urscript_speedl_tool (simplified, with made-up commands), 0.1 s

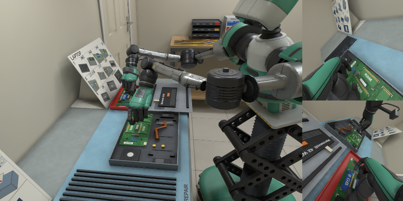R -100 486 1011, -1 100 0, -8 0 -100, 37, tips 15 11 113, 15 83 114, 6 43 74, -10 40 66, -22 39 59. L -62 460 703, 0 100 2, 41 -2 91, 24, tips 16 -20 107, 16 -74 108, 7 -44 74, -10 -41 66, -22 -39 60. Base. Camera 1330, -1 47 88, 100 2 0

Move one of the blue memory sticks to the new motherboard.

right: speedl(in_tool([0.000, 0.000, 0.000, 0.00, 0.00, 0.00]), a=5)
right: rq_move(157)
right: set_thumb([0.000, 0.000, 0.000])
right: set_index([0.000, 0.000, 0.000])
right: set_middle([0.000, 0.000, 0.000])
right: set_ring([0.000, 0.000, 0.000])
right: set_little([0.000, 0.000, 0.000])
left: speedl(in_tool([-0.051, -0.069, -0.035, 0.00, -0.03, 0.73]), a=5)
left: rq_move(189)
left: set_thumb([0.000, 0.000, 0.000])
left: set_index([0.000, 0.000, 0.000])
left: set_middle([0.000, 0.000, 0.000])
left: set_ring([0.000, 0.000, 0.000])
left: set_little([0.000, 0.000, 0.000])
set_base([0.000, 0.000, 0.00])
